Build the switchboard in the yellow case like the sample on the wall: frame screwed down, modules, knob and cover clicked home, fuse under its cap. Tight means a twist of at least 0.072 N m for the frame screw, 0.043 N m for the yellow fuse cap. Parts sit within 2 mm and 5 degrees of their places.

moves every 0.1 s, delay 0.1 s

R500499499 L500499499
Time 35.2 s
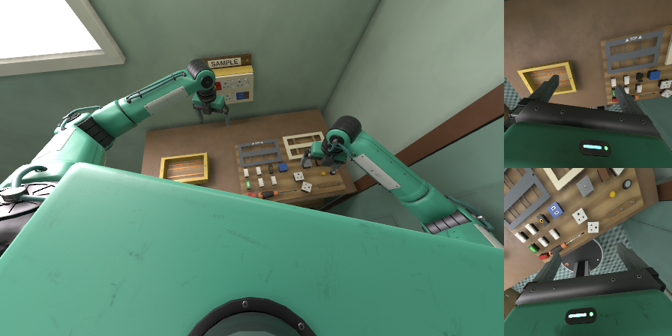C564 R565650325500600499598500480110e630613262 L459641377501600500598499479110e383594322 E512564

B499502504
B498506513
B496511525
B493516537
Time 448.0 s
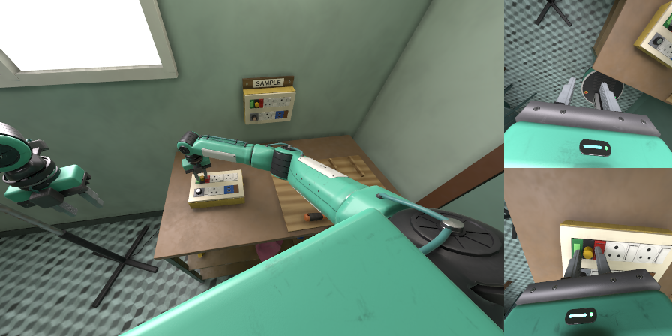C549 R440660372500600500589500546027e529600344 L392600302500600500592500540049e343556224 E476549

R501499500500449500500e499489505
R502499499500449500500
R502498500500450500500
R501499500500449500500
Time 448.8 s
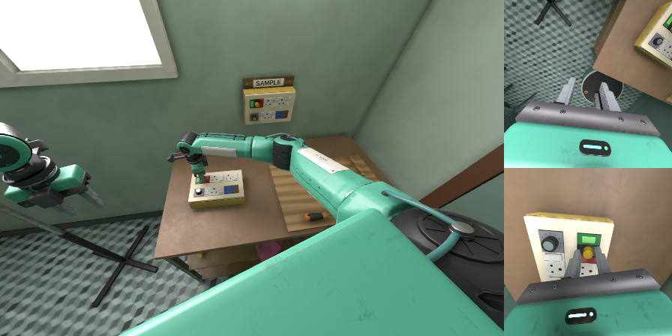C549 R440659373500600500454500589027e530592348 L392600302500600500592500540049e343556224 E476549

R501498500500449500500
R501498499500449500500e498492502
R501499499500449500500
R501499500500450500500
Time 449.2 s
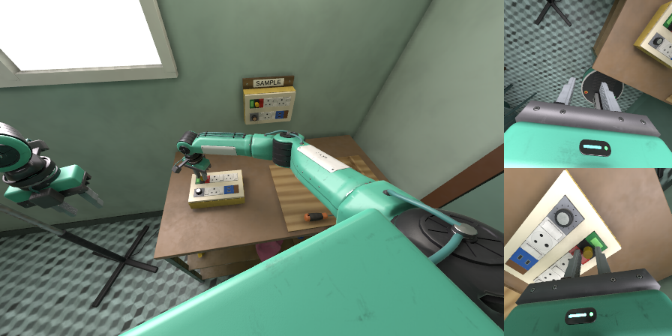C549 R440659372501600500404500529027e529590349 L392600302500600500592500540049e343556224 E476549

R501499499500449500500
R501499499500449500500e496492502
R501499499500449500500
R501498500500453501500
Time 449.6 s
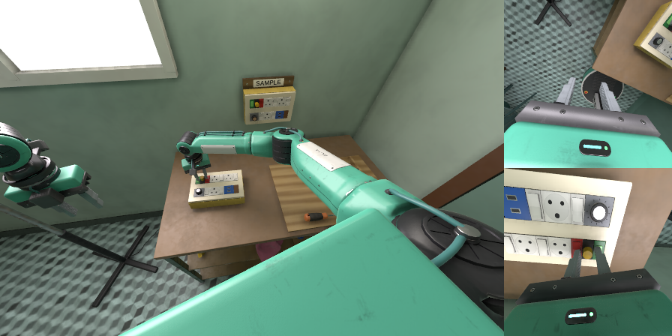C549 R440659372501600500412501453027e529587350 L392600302500600500592500540049e343556224 E476549

R501499499500471501500
R501499499500491500500
hold
R501499500500500500495
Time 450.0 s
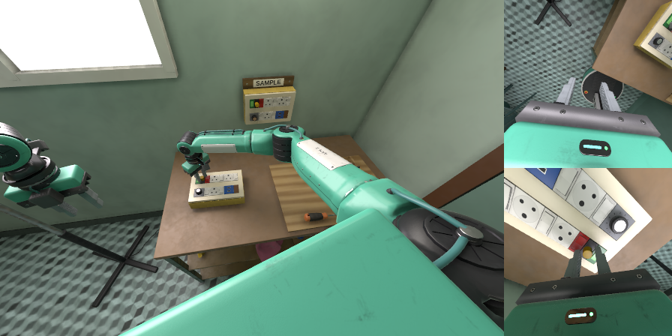C549 R440659372500600500441500419027e529585351 L392600302500600500592500540049e343556224 E476549

hold
R502499499500500500495
hold
R502499499500500500495
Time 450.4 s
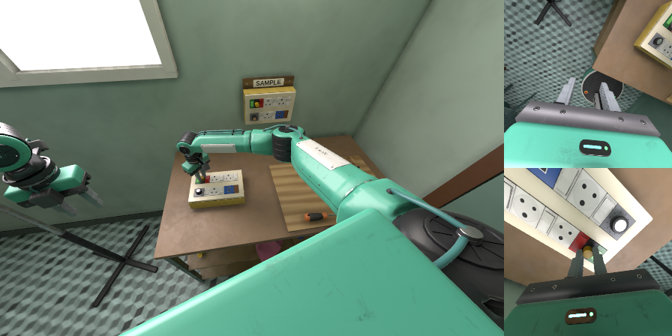C549 R440659373500600500441500419019e529585351 L392600302500600500592500540049e343556224 E476549

hold
R501499499500500500495
R501499499500500500504
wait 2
R502499499500522500500
R502499499500544500500
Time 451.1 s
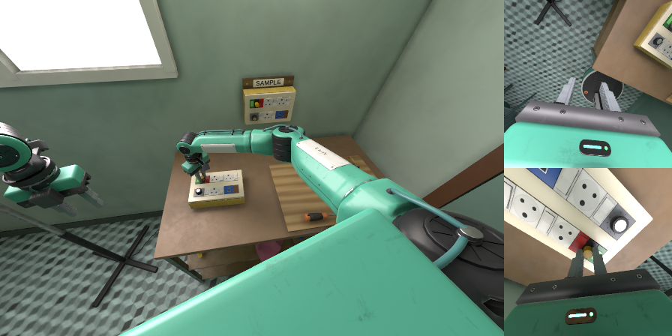C549 R440659373500600500441501419018e529585351 L392600302500600500592500540049e343556224 E476549

R502499499500551500500e498504498
R502499499500551501500
R501499499500550500500
R501499499500550500500
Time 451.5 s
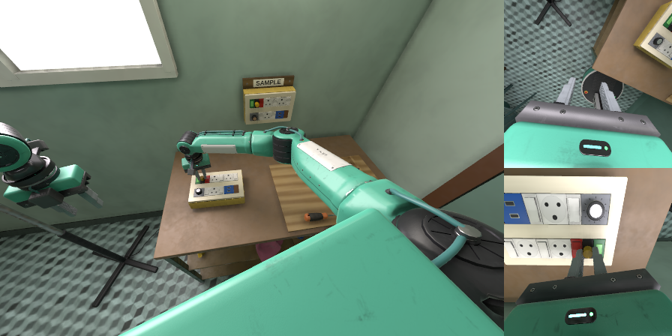C549 R440659373500600500401500488018e529588350 L392600302500600500592500540049e343556224 E476549

R501499498500551500500e498505497
R501499498500551501500
R501499498500550501500
R501499499500551500500
